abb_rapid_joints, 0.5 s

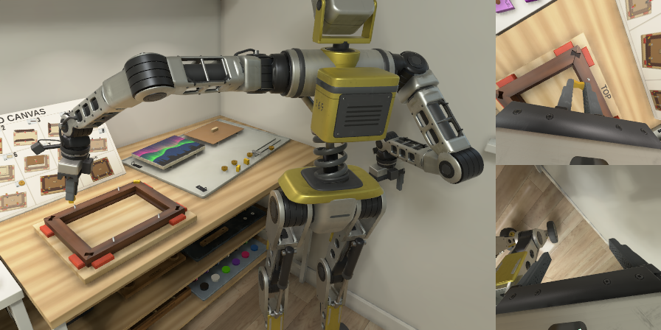R joints -52 12 5 135 0 -85 0, 113 -307 -16, -1 -20 -98, 11 -97 20, 110. L joints 76 122 -113 80 93 -47 -134, 64 730 113, 1 24 -97, 100 -6 0, 19. Torso joints 484. Base. Camera -822 446 637, 86 -21 -46, -22 -98 4
T_ROB_R: MoveAbsJ [-52.0,11.8,5.3,135.0,0.0,-85.0,-0.2], vmax, fine, tool0;
T_ROB_R: g_MoveTo 110.0;
T_ROB_L: MoveAbsJ [76.0,122.1,-112.7,80.3,93.0,-47.3,-133.8], vmax, fine, tool0;
T_ROB_L: g_MoveTo 19.1;
Set_torso [484.2];
Set_base [0.0,0.0,0.0];

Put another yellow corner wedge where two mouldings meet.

T_ROB_L: MoveAbsJ [82.8,119.0,-118.6,67.6,99.8,-46.5,-150.3], vmax, fine, tool0;
T_ROB_L: g_MoveTo 0.0;
Set_base [0.0,-0.1,0.0];
